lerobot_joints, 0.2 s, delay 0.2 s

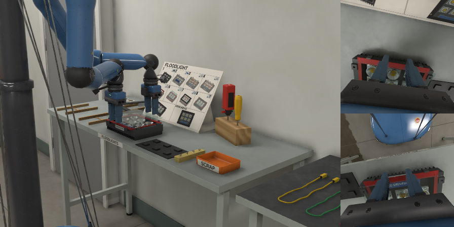R joints -36 -16 109 0 -94 36, 280 -67 77, -2 -1 -100, 0 100 -1, 40. L joints -36 21 67 0 -87 -144, 475 -66 82, 2 0 -100, 1 -100 0, 40. Torso joints 816. Base. Camera -626 -1550 557, 61 75 -26, 77 -63 0
{"right_j1.pos": -36.4, "right_j2.pos": -16.4, "right_j3.pos": 109.3, "right_j4.pos": 0.2, "right_j5.pos": -94.1, "right_j6.pos": 36.2, "right_grip.pos": 42, "left_j1.pos": -35.8, "left_j2.pos": 21.1, "left_j3.pos": 66.6, "left_j4.pos": -0.5, "left_j5.pos": -86.7, "left_j6.pos": -143.9, "left_grip.pos": 43, "t1.pos": 816.1, "forward.pos": 0.0, "left.pos": 0.0, "turn_left.pos": 0.0}

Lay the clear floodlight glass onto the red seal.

{"right_j1.pos": -35.6, "right_j2.pos": -15.5, "right_j3.pos": 108.1, "right_j4.pos": 1.2, "right_j5.pos": -94.0, "right_j6.pos": 35.4, "right_grip.pos": 42, "left_j1.pos": -35.4, "left_j2.pos": 22.2, "left_j3.pos": 62.6, "left_j4.pos": 1.1, "left_j5.pos": -86.5, "left_j6.pos": -144.4, "left_grip.pos": 42, "t1.pos": 816.2, "forward.pos": -0.1, "left.pos": 0.0, "turn_left.pos": 0.0}
